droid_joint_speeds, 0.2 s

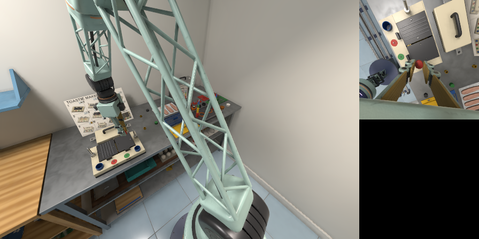R joints -13 31 112 -2 37 -45, 709 145 184, 1 -2 -100, 86 -51 2, 28. Torso joints 154. Base. Camera 49 161 743, 63 -44 -64, -57 -82 0

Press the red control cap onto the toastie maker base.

[-0.35, -0.07, 0.21, 0.03, -0.14, 0.79, 0.89, 0.000, 0.000, 0.000, 0.00]
